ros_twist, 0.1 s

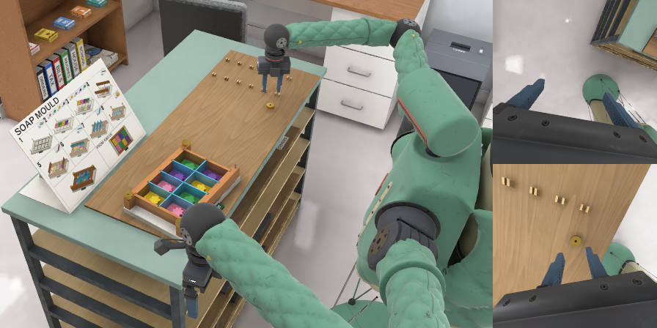R 601 -479 99, 0 1 -100, -92 -40 -1, 40. L 466 508 264, 0 0 -100, 0 -100 0, 110. Base. Camera 202 1159 1289, 20 -70 -68, -95 -32 5

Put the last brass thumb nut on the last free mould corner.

right_twist: {linear: {x: 0.000, y: -0.012, z: -0.081}, angular: {x: 0.00, y: 0.00, z: 0.00}}
right_gripper: {position: 0.040}
left_twist: {linear: {x: 0.003, y: 0.001, z: -0.002}, angular: {x: 0.00, y: 0.00, z: 0.00}}
left_gripper: {position: 0.110}
cmd_vel: {linear: {x: 0.000, y: 0.000}, angular: {z: 0.00}}
